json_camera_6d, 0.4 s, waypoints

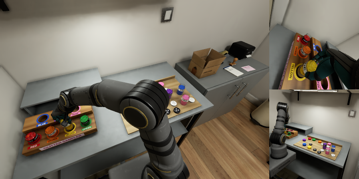R -337 154 593, 0 70 71, -98 -15 15, 36, tips 13 14 104, 18 62 105, 3 62 105. Base. Camera 1485, 0 -70 -71
{"arm": {"position": [-0.337, 0.154, 0.593], "rotation": [-0.206, 0.696, -0.688, -0.979, -0.145, 0.146], "gripper": 0.036, "thumb": [0.013, 0.014, 0.104], "index": [0.018, 0.062, 0.105], "middle": [0.003, 0.062, 0.105]}, "base": [0.000, 0.000, 0.000]}

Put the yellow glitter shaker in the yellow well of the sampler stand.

{"arm": {"position": [-0.335, 0.163, 0.602], "rotation": [-0.198, 0.698, -0.689, -0.980, -0.139, 0.141], "gripper": 0.021, "thumb": [0.014, 0.032, 0.100], "index": [0.017, 0.052, 0.103], "middle": [0.004, 0.056, 0.103]}, "base": [0.000, 0.000, 0.000]}
